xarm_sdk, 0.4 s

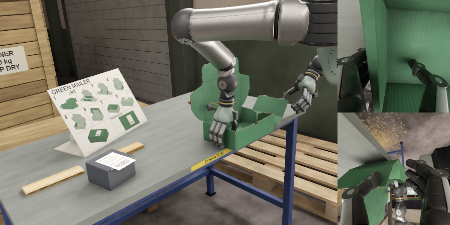R 402 -226 85, 17 70 -69, -97 23 -1, 49, tips 0 -35 145, 23 32 147, 0 32 147, -23 32 147. L 477 118 21, 6 1 -100, -1 -100 -1, 60, tips 0 39 145, 23 -37 146, 0 -38 147, -23 -37 146. Base. Camera -277 969 541, 75 -58 -33, -63 -77 -8
right.set_servo_cartesian([402.4, -225.9, 84.7, -178.9, 46.3, -102.2])
right.set_gripper_position(327)
right.move_thumb(0.0, -34.5, 144.8)
right.move_index(23.0, 32.0, 146.6)
right.move_middle(0.0, 31.7, 146.6)
right.move_ring(-23.0, 32.0, 146.6)
left.set_servo_cartesian([476.7, 117.8, 20.7, -179.4, -3.6, -0.4])
left.set_gripper_position(402)
left.move_thumb(0.0, 39.5, 145.0)
left.move_index(23.0, -37.4, 146.3)
left.move_middle(0.0, -37.8, 146.5)
left.move_ring(-23.0, -37.4, 146.3)
base.move(0.0, 0.0, 0.0)

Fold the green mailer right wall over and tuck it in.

right.set_servo_cartesian([425.8, -200.2, 97.6, -144.3, 31.0, -45.1])
right.set_gripper_position(285)
right.move_thumb(0.0, -32.1, 145.8)
right.move_index(23.0, 29.7, 146.7)
right.move_middle(0.0, 29.4, 146.7)
right.move_ring(-23.0, 29.6, 146.8)
left.set_servo_cartesian([476.6, 121.2, 14.9, -178.0, -3.5, -0.4])
left.set_gripper_position(388)
left.move_thumb(0.0, 36.7, 145.5)
left.move_index(23.0, -37.7, 146.4)
left.move_middle(0.0, -37.9, 146.6)
left.move_ring(-23.0, -37.7, 146.4)
base.move(0.1, 0.0, 0.0)
